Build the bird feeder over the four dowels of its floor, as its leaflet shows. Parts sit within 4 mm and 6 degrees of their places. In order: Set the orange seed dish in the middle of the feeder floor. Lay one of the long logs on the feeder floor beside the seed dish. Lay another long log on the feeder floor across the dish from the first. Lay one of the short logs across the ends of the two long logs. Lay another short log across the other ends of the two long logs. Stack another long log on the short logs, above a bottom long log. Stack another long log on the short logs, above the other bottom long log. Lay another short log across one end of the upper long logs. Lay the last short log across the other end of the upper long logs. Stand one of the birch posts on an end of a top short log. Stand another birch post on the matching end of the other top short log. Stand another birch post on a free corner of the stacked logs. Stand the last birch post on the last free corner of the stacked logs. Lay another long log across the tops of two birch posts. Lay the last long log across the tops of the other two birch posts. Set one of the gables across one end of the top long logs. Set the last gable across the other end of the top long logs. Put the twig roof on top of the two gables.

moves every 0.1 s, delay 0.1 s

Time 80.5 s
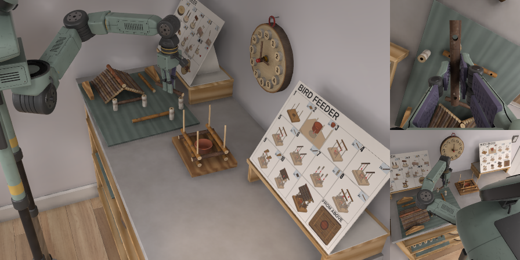C535 R477706618500600500438500422014e391654643

R524477454500481500500e535489480
R526478453500480500500e539497479
R525483454500480500500
R525488452500480500500
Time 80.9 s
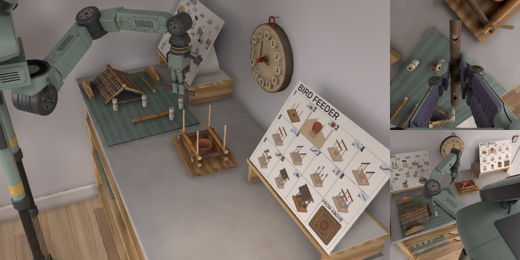C535 R487696599500600501462500408014e406649635

R525494451500480499500
R526500452500480499500e536505473
R525503453500480499500e536510473
R526506452499480500500
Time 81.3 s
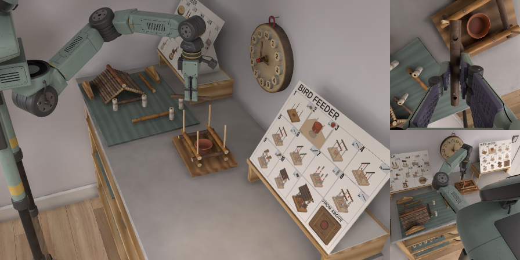C535 R498692579500600501490501401014e421646623

R525506451500480499500
R524506453500480499500
R522506459500483499500
R519506466500486499500
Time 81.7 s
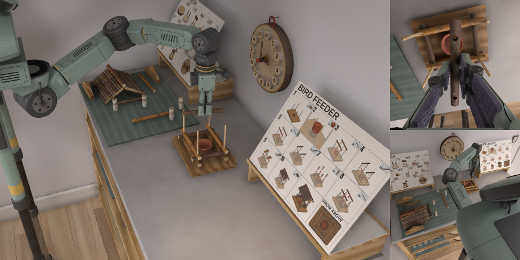C535 R509695559499600501519501402014e435648608

R513505477500490499500
R507503485500493499500
R503501494
hold
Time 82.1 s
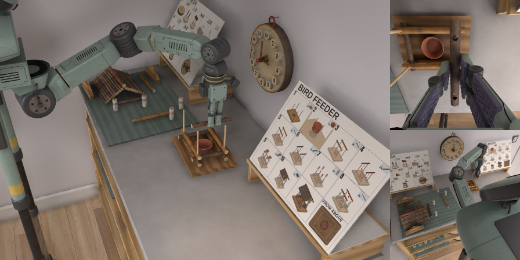C535 R514697548500600501535501406014e441649598

hold
hold
R500504500499500501500
R500509500
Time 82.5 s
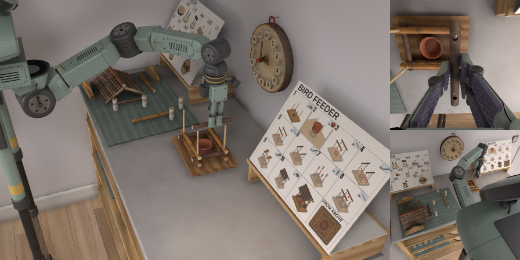C535 R515697547500600501535500406014e441649598

R500512500
R500512500
R500516500
R500523500
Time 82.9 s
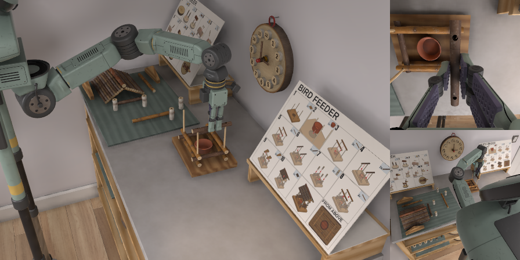C535 R515702547499600500535500406014e442651599

R500533500
R500539500
R500537500
R500529501
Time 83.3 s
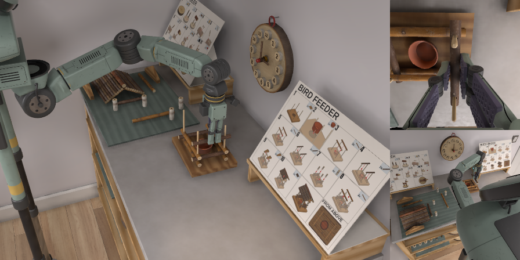C535 R515716547499600500535500406014e443657601

R500520500
R500512500
R500506500
hold
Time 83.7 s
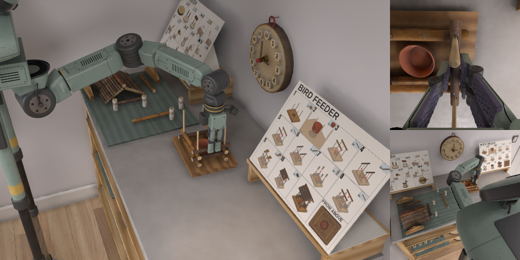C535 R515723547500600500535500406014e443661603

hold
R499501500500501500510
R499501500500501500507
hold
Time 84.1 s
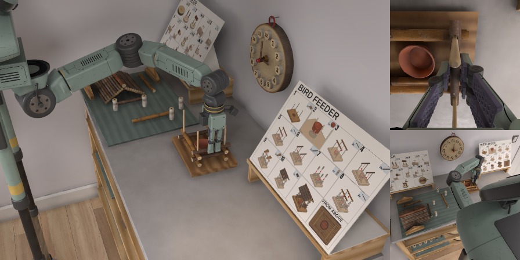C535 R515724547500600500534500406016e443661603

hold
hold
R501494500
R501487500
R499474501
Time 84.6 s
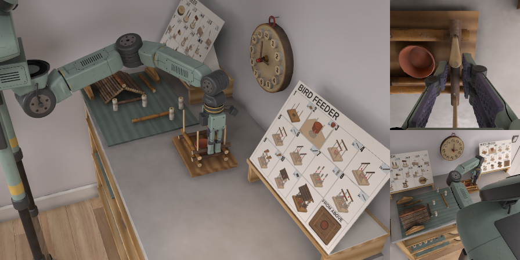C535 R515723547500600500534500406021e443661603

R497461503
R493453511500499500500
R486457522
R480462532
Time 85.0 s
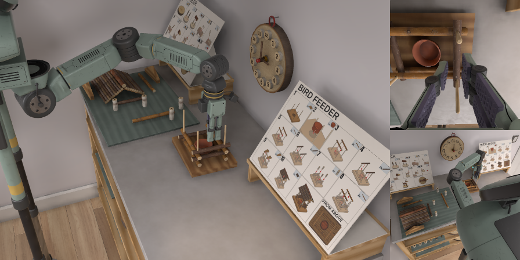C535 R513709549500600500535500406021e441654603

R476468538
R474475539
R473480543500499501500e471498533
R471487544e472508535
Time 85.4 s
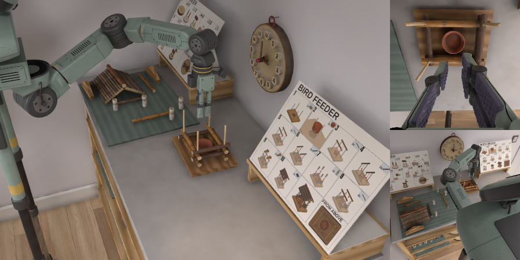C535 R504695564500600500535500406021e429646614

R471496545500499501500e469509535
R471503547
R471507546
R471511545500499501500
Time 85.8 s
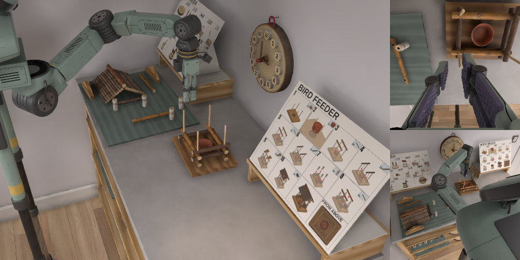C535 R492692582500600500536500407021e416649628

R471513545
R471515546
R471515545
R472514543501499500500
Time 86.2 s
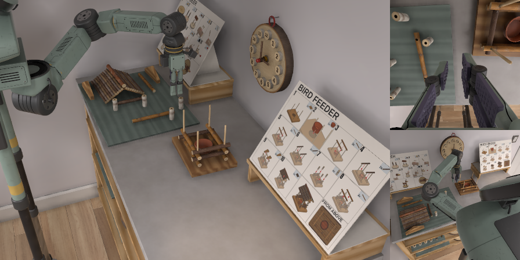C535 R479697601500600500537500407021e399652640

R471515545e459506514
R472514544e461505511
R471515545500499501500
R472515543
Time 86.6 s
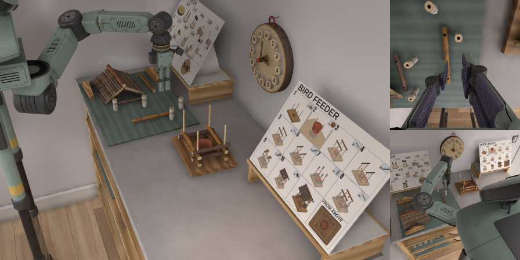C535 R467703620500600500538500408021e382656646

R472515544
R472515544
R471515545500499500500
R473518542
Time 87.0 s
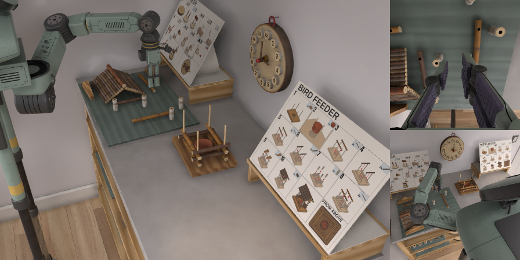C535 R455709638500600500539500408021e367661649

R475523540
R481528529
R488531519
R494528509
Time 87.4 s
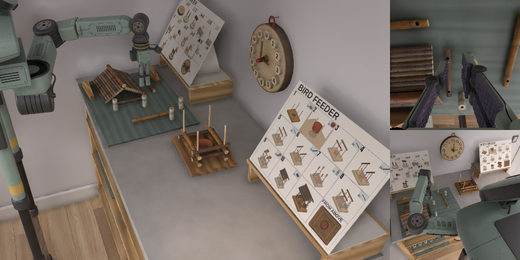C535 R445718654500600499540499408021e355667650

R497519504
R499510501
R500503500
hold
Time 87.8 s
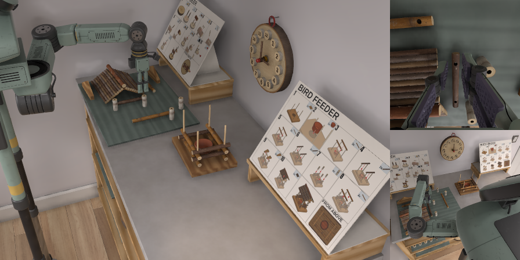C535 R443727657500600500539500408021e353671650

R500500500
hold
R501505500
R501512499500499500500
R501518499
R501522499
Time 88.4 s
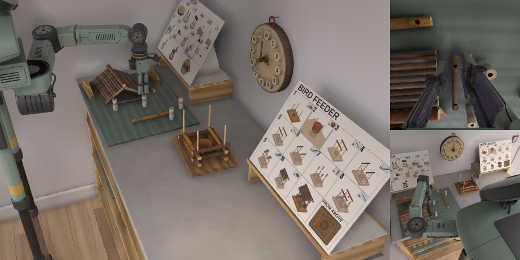C535 R444730657500600500540500408021e353672651

R500520500
R500514500
R499507500
hold
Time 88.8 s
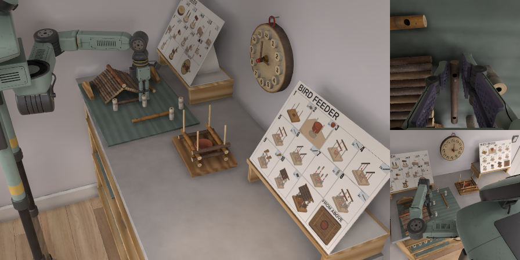C535 R444737656500600500540500408021e354676651

hold
R501500500500500500487
hold
R500501500
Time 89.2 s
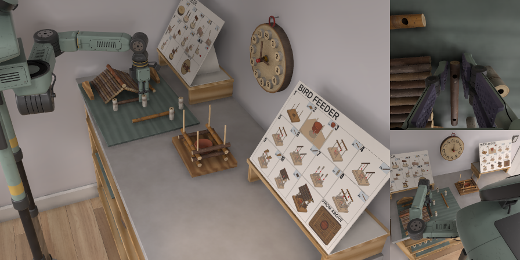C535 R444738656500600500540500408020e353676651

hold
hold
hold
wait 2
R500492500
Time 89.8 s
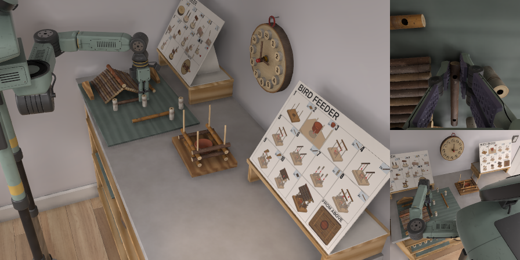C535 R444738656500600500540500408014e353676651

R500481500
R500464500e500484498
R502452498e505481498
R511451489e514478498
